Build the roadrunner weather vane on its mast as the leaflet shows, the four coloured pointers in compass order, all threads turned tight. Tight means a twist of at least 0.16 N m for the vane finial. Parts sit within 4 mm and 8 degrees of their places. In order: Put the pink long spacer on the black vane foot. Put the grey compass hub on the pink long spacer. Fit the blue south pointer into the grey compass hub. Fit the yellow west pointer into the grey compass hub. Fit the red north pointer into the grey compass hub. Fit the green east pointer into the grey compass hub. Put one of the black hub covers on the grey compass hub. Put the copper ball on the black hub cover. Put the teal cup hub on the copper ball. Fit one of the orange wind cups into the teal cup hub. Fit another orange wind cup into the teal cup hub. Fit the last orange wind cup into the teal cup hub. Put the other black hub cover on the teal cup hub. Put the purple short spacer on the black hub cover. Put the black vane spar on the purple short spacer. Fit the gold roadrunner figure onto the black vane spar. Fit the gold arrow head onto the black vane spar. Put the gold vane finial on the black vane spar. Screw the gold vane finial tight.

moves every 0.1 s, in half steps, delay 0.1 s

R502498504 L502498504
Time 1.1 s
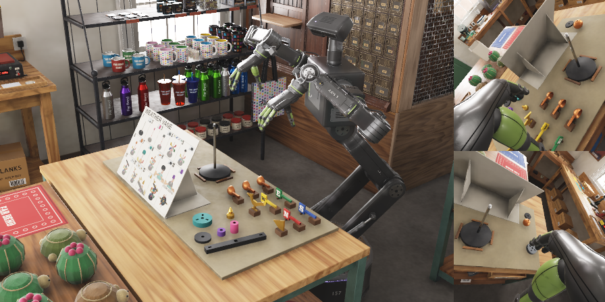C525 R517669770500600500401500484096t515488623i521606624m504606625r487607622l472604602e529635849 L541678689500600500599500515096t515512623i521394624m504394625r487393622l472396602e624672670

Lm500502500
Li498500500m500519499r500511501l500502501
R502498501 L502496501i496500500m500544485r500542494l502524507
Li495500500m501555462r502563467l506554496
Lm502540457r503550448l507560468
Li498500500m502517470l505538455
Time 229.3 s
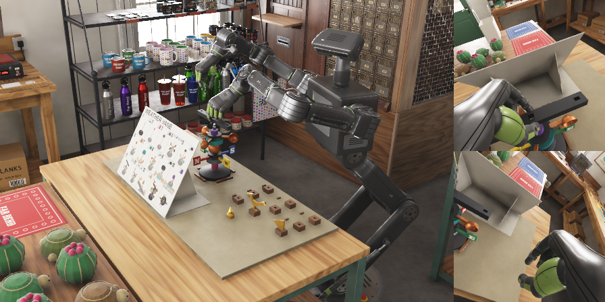C525 R474672783500600500412500453008t515530624i515563626m507543575r490540566l479539559e536656851 L484686727478593530582501558007t515469624i515438625m507455562r490457556l478458551e553650659

L504508496500504500500
L504506496
L503506497
L501508499
L501508499
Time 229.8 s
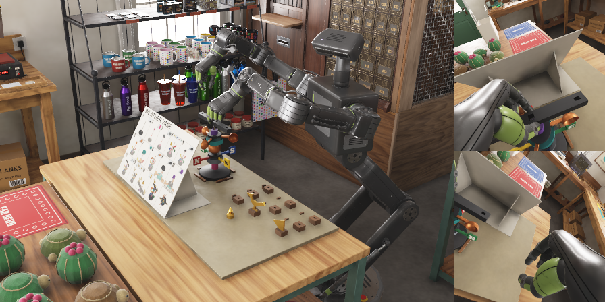C525 R474672783500600500412500453008t515530624i515563626m507543575r490540566l479539559e536656851 L484689726479593530583501556007t515469624i515438625m507455562r490457556l478458551e553651658

L503508497
L503504497
hold
Lt503478492
hold
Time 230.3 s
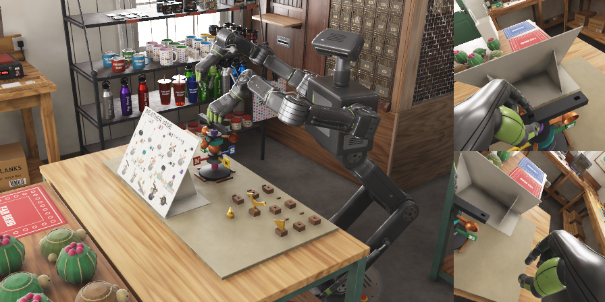C525 R474672784500600500412500453008t515530624i515563626m507543575r490540566l479539559e536656851 L484690727479593530583501556007t515469624i516438625m507455562r490457556l478458551e552653658

L503498497
L503506497
L503514497
L501518499
L501516499t501485496i502516495
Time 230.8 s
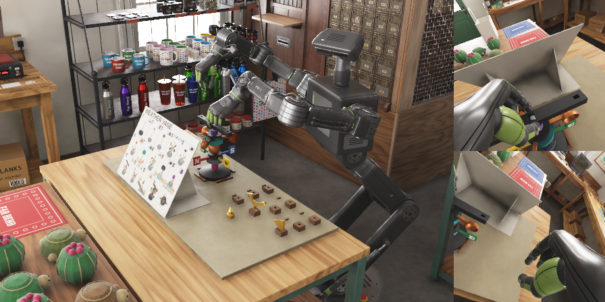C525 R474672784500600500412500453008t515530624i515563626m507543575r490540566l479539559e536656851 L484693727479593530583501556007t516469624i516438625m507455562r490457556l478458551e552654658

Lt500496499i500504499
L503500497t500501500i500498500
Lt500503500i500496500
Lt500503500i500495500
hold
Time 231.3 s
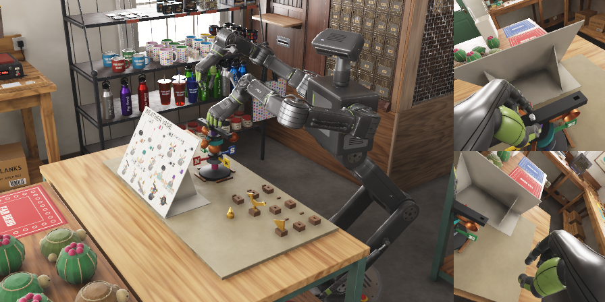C525 R474672783500600500412500453008t515530624i515563626m507543575r490540566l479539559e536656851 L484694726479593530583501556012t516473624i515435625m507455562r490457556l478458551e552655657

Lm500500501r500500501
Li500499500m500501505r500503503l500500503
Lm500502507r500502506l500501504
Lm499502508r500501504l501502506
Lt499500500m499500506r500500503l501501503
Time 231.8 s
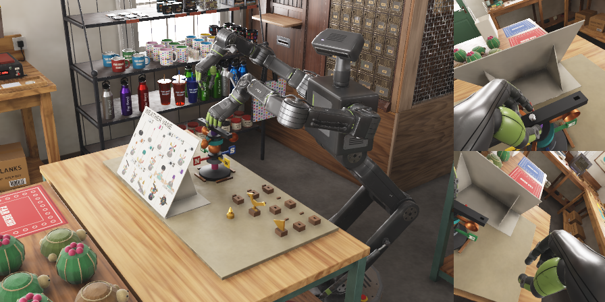C525 R474672783500600500412500453008t515530624i515563626m507543575r490540566l479539559e536656851 L484694726479593530583501556015t516474624i515432626m507457568r490460560l478459554e552655657

Lr500500502
Lr500500502l500500502
L504492496t500504500i500496500m500500502r500500502
L510476490r500500502
L521464479497502500500r500500502
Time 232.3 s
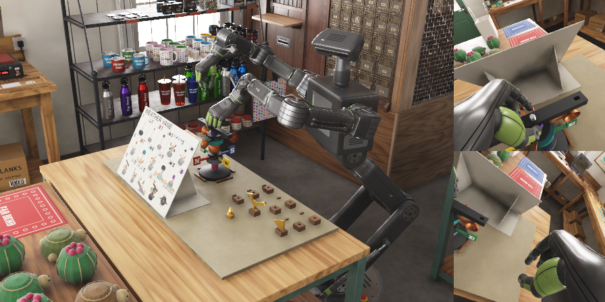C525 R474672784500600500412500453008t515530624i515563626m507543575r490540566l479539559e536656851 L484693726479593530583501556018t515476624i515430626m506457574r490460564l478460558e552655657

L540462458496506499500r500500502
L558462437493512496500l501501501e546476438
L574460418490516493500
L583458410489518491500
L587460409487518493500
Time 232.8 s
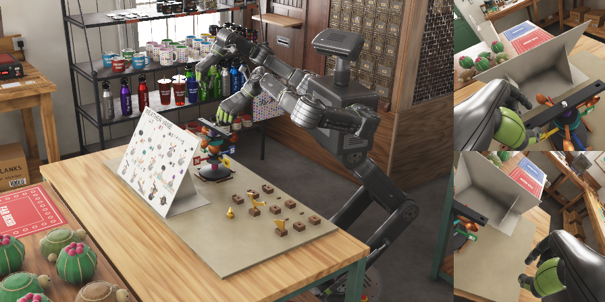C525 R474672783500600500412500453008t515530624i515563626m507543575r490540566l479539559e536656851 L498684711485596525588501548021t515478624i515428626m506457574r490460566l479461559e562649644

L588460407486518491500
L587458409486520491500e589494434
L587458409484520493500e595496440
L588460407486518494500
L588460407486518494500
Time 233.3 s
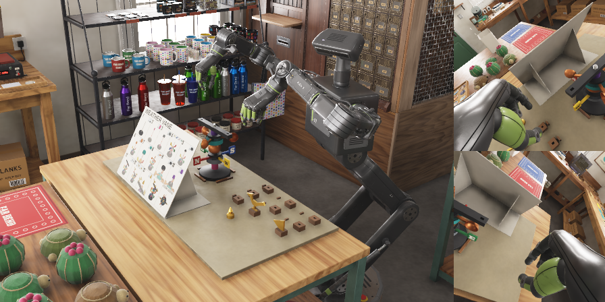C525 R474672783500600500412500453008t515530624i515563626m507543575r490540566l479539559e536656851 L521673685494599514595501532021t515478624i515428626m506457574r490460566l479461559e585648625

L587460409486518494500
L581462414486518494500
L571466424487516496500
L558472440490512496500
L541480459494508497500
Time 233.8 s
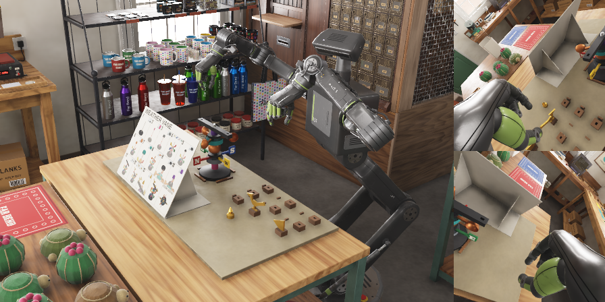C525 R474672783500600500412500453008t515530624i515563626m507543575r490540566l479539559e536656851 L542664662499600503599501517021t515478624i515428626m506457574r490460566l479461559e608654615

L524488476496506499500
L511494489
hold
L501498501
hold
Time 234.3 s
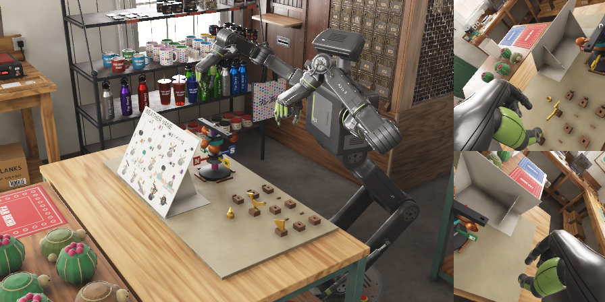C525 R474672783500600500412500453008t515530624i515563626m507543575r490540566l479539559e536656851 L547662657500600500599500513021t515478624i515428626m506457574r490460566l479461559e614656613

hold
hold
L501498501
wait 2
L501500501
B498504504
B492515514
L506498497 B484527527
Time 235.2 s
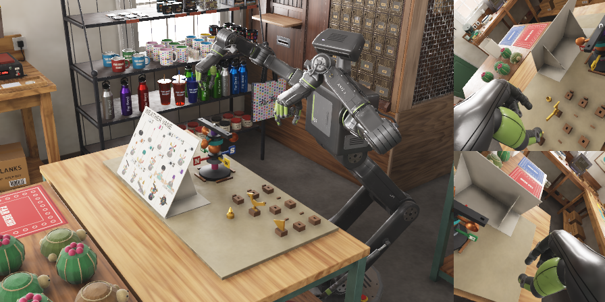C525 R474672783500600500412500453008t515530624i515563626m507543575r490540566l479539559e536656850 L547662658500600500599500514021t515478624i515428626m506457574r490460566l479461559e615656613

B477538539
B472546547
B470550550
B470550549
B472546545
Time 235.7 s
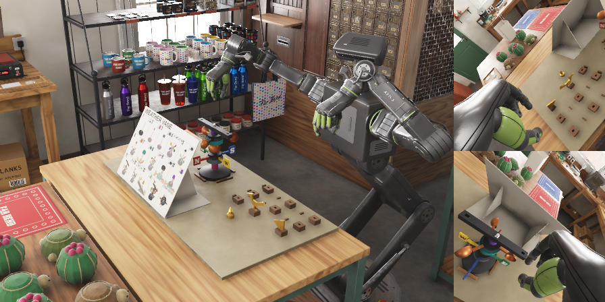C525 R490671746500600500420500440008t515530624i515563626m507543575r490540566l479539559e540656823 L580662632500600501596500528021t515478624i515428626m506457574r490460566l479461559e653656599

B476538539
B483528530
B491516517
hold
hold
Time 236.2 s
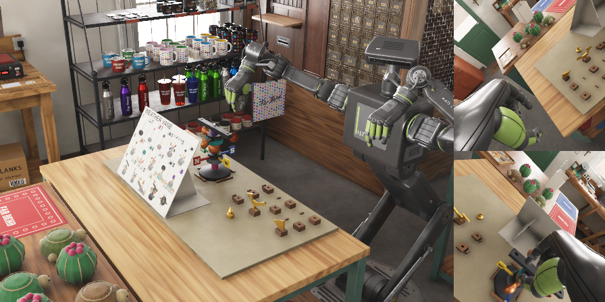C525 R508671717499600500428500431008t515530624i515563626m507543575r490540566l479539559e548657799 L612662616499600501592501540021t515478624i515428626m506457574r490460566l479461559e687656592

hold
hold
hold
L510498497
hold
